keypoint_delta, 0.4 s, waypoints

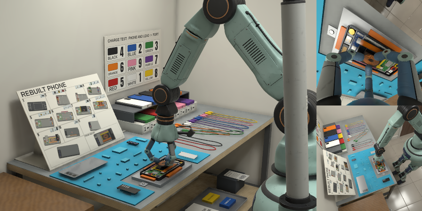R 28 587 1393, -1 100 0, -54 0 -84, 27, tips 0 -22 133, 19 10 133, -19 9 133. Base. Camera 614, 0 26 96, 100 -1 0

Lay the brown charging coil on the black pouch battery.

R502502499493499487508499512t500501499i496499499m504499499 B500500500
